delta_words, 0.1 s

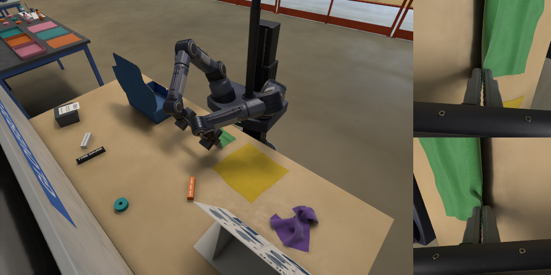R -123 849 955, 36 87 34, -64 49 -59, 2. L 7 851 812, 37 87 33, 64 -50 58, 4. Base. Camera 1675, -4 70 71, 100 6 0

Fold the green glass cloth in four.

R left 1 tipnear 1 tipleft 1 open 15 L left 1 tipnear 1 tipleft 1 open 14 B500500500
